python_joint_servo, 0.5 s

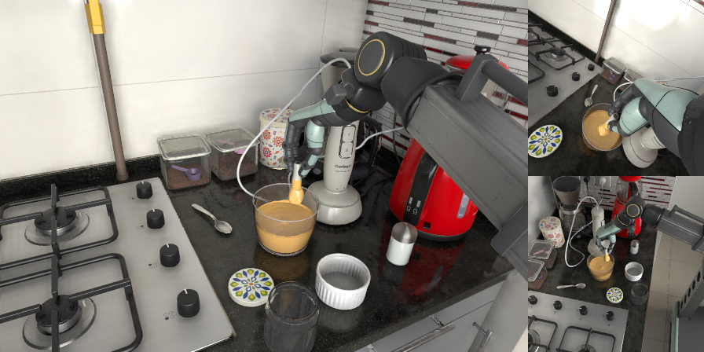R joints 98 104 119 141 17 -70 -14, 22 -738 183, 15 2 -99, 14 -99 0, 5, tips 15 34 124, 25 56 125, 6 54 125, -10 43 56. Torso joints 609. Camera 341 -259 493, -40 -77 -50, -90 44 4
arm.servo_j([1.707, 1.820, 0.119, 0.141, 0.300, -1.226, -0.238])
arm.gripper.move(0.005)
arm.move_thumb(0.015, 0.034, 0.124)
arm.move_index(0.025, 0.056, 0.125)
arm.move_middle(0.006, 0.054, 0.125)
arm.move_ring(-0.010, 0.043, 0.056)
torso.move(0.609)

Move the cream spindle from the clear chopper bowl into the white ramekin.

arm.servo_j([1.564, 1.819, 0.061, 0.082, -0.152, -1.134, -0.207])
arm.gripper.move(0.000)
arm.move_thumb(0.017, 0.045, 0.121)
arm.move_index(0.023, 0.048, 0.123)
arm.move_middle(0.006, 0.051, 0.123)
